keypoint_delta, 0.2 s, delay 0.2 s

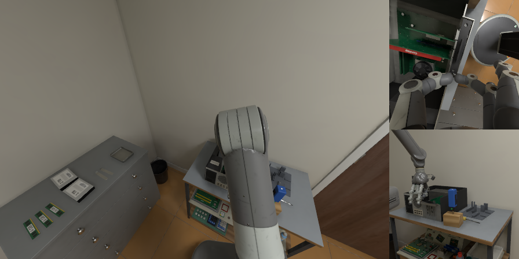R 253 750 444, 1 100 0, -26 0 -97, 2, tips 0 -14 158, 30 97 176, 0 11 160, -30 95 176. Base. Camera 1701, 0 61 80, 100 0 0

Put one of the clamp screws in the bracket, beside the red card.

R500518500499501497501501505t500505497i500500500m500493496r500500500
